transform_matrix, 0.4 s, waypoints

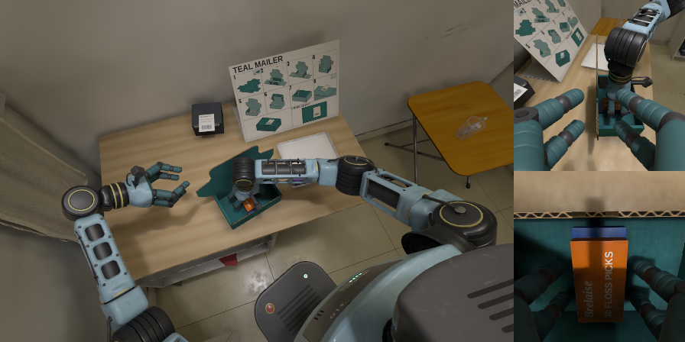R 497 -38 828, 1 0 -100, 11 99 0, 64, tips 18 -41 131, 19 40 131, -19 40 131, -19 -39 131. L 568 120 1076, -11 -86 -50, -99 13 0, 30, tips 19 23 131, 19 -23 131, -19 -24 132, -19 23 131. Base. Camera 225 118 1701, 34 -26 -90, -62 -79 -1
right matrix: -0.994 0.111 0.009 0.497 0.111 0.994 -0.001 -0.038 -0.009 0.000 -1.000 0.828; gripper: 0.064; thumb: 0.018 -0.041 0.131; index: 0.019 0.040 0.131; middle: -0.019 0.040 0.131; ring: -0.019 -0.039 0.131
left matrix: -0.066 -0.992 -0.107 0.568 -0.493 0.126 -0.861 0.120 0.868 -0.005 -0.497 1.076; gripper: 0.030; thumb: 0.019 0.023 0.131; index: 0.019 -0.023 0.131; middle: -0.019 -0.024 0.132; ring: -0.019 0.023 0.131
base: 0.000 0.000 0.000

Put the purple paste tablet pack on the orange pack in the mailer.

right matrix: -0.994 0.111 0.009 0.496 0.111 0.994 -0.001 -0.038 -0.009 0.000 -1.000 0.830; gripper: 0.083; thumb: 0.018 -0.050 0.130; index: 0.019 0.050 0.131; middle: -0.019 0.050 0.131; ring: -0.019 -0.049 0.131
left matrix: -0.067 -0.992 -0.106 0.568 -0.494 0.125 -0.861 0.120 0.867 -0.005 -0.498 1.076
